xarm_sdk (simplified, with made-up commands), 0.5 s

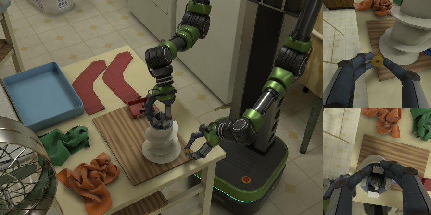R 655 -72 199, 34 -11 -93, -9 -99 9, 23, tips 0 -21 145, 12 15 144, -12 23 147. L 608 56 65, 59 -48 -64, -63 -77 0, 18, tips 0 20 145, 12 -16 147, -12 -13 146. Base. Camera 1493 619 1309, -56 -44 -70, -62 79 0
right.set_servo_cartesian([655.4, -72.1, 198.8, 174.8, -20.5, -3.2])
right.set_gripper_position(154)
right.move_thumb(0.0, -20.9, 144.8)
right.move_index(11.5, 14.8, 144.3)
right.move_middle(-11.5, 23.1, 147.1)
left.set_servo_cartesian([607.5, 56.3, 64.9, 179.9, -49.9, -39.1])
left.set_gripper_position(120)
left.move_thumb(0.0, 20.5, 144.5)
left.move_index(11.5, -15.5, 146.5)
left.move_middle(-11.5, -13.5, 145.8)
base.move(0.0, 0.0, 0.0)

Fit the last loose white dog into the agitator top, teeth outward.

right.set_servo_cartesian([645.8, -91.0, 230.2, 174.9, -19.1, -3.7])
right.set_gripper_position(249)
right.move_thumb(0.0, -27.9, 145.8)
right.move_index(11.5, 26.2, 146.8)
right.move_middle(-11.5, 26.5, 146.4)
left.set_servo_cartesian([607.4, 56.3, 65.0, 180.0, -49.8, -39.2])
left.set_gripper_position(17)
left.move_thumb(0.0, 14.4, 142.5)
left.move_index(11.5, -9.4, 144.5)
left.move_middle(-11.5, -9.2, 144.5)
